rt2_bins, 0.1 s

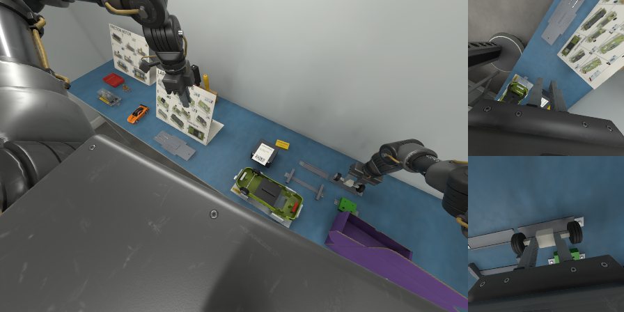R 608 -362 884, 0 0 -100, -10 -100 0, 33. L 431 382 1219, 0 0 -100, 95 30 0, 15. Base. Camera 110 30 1616, 44 22 -87, 45 -89 0

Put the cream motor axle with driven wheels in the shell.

0 122 135 141 128 128 141 255 128 128 128 128 128 128 221 128 128 128
